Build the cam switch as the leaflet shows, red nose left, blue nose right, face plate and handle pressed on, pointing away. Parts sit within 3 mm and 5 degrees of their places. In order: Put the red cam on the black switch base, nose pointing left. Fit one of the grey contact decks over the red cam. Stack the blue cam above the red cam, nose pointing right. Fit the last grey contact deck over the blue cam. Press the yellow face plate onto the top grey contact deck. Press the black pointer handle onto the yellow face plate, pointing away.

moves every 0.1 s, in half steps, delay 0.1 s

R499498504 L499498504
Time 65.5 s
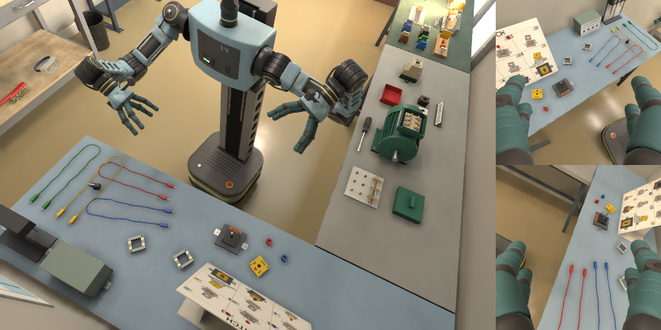C558 R434700415572559464483465408112t519434631i519566631m481566631r481434631e406713495 L546659377433564463450498587112t519566631i519434631m481434631r481566631e608688430

B501503503
B505511510
R502500501 B510523521
B515534532
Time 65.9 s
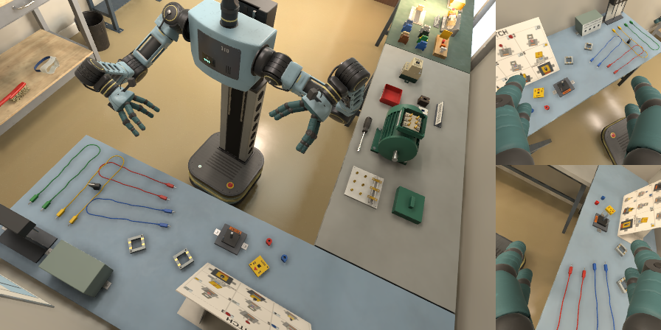C558 R438700411573559466485464408112t519434631i519566631m481566631r481434631e408713488 L551658376434564461448498585112t519566631i519434631m481434631r481566631e613688429

B519544541
B522552548
B524559553
B524562556
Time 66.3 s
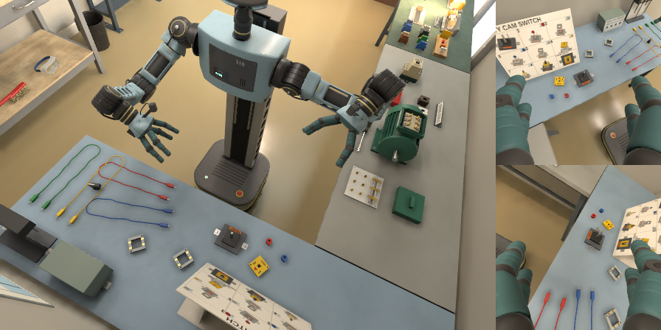C558 R465700382577559476498465406112t519434631i519566631m481566631r481434631e425713457 L582659362440565453437498578112t519566631i519434631m481434631r481566631e635688425

B524562557
B524560556
B523556552
B520549545
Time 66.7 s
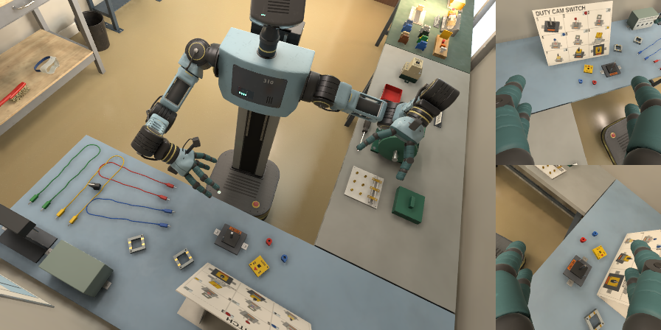C558 R502700355579560489513465407112t519434631i519566631m481566631r481434631e450713422 L621659354448564444426497567112t519566631i519434631m481434631r481566631e663688424

B517541537
B513530529
B508519518
B503508508
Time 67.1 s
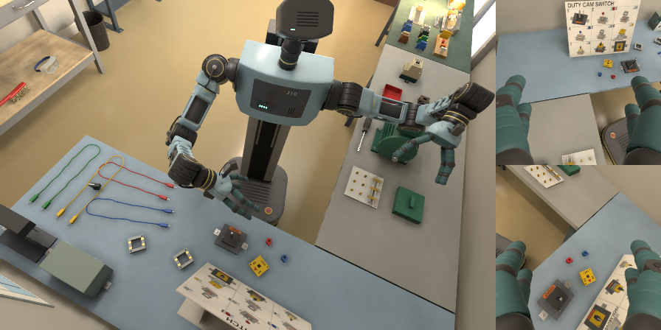C558 R524700343580560496521465409112t519434631i519566631m481566631r481434631e465714406 L642659352453564440420497560112t519566631i519434631m481434631r481566631e678688425

hold
hold
hold
hold
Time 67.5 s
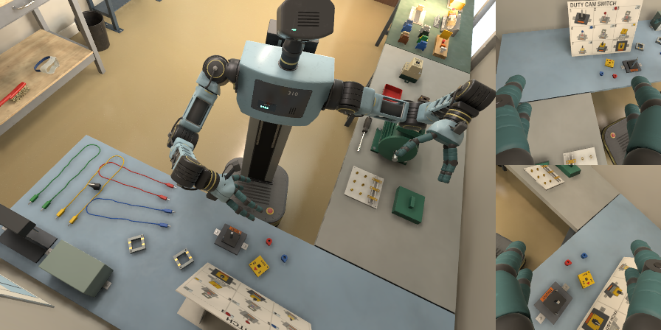C558 R523700343580559495521465409112t519434631i519566631m481566631r481434631e466713405 L641658353453564440420498560112t519566631i519434631m481434631r481566631e678688425

hold
hold
hold
hold
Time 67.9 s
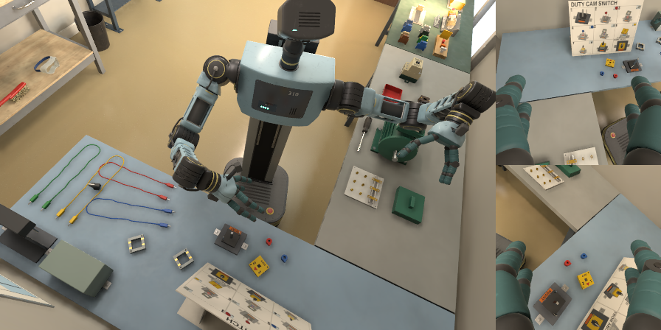C558 R524700343580560496521465409112t519434631i519566631m481566631r481434631e466713405 L642659352453564440420497560112t519566631i519434631m481434631r481566631e678688425

hold
hold
R497502501t500501500i500499500m500499500r500501500
R484512496500504500500t500512500i500488500m500488500r500512500
